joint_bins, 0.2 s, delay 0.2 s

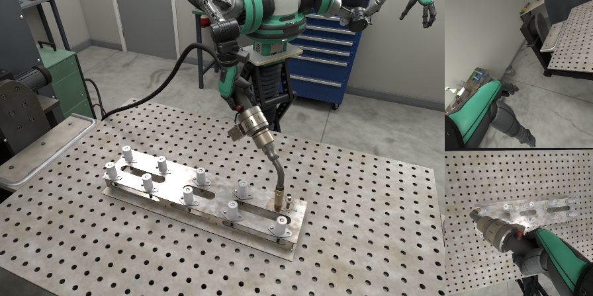R joints -37 126 18 60 136 -84 83, 490 -493 418, 13 72 -68, -7 -68 -73, 5, tips 21 47 120, 18 78 124, 4 56 124, -12 61 121, -28 65 109. L joints 17 56 34 114 64 -111 3, 371 466 458, 0 0 -100, -100 0 0, 96, tips 15 12 123, 21 -106 124, 4 -106 125, -13 -107 122, -28 -104 102. Torso joints 440. Base. Camera 1149 -982 916, -66 39 -64, 52 86 0

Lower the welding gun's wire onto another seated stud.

181 107 95 146 104 120 130 0 128 128 128 128 128 128 128 128 128 128 128 128 128 128 128 128 128 127 126 128 129 127 255 128 128 128 128 128 128 128 128 128 128 128 128 128 128 128 128 128 128 128
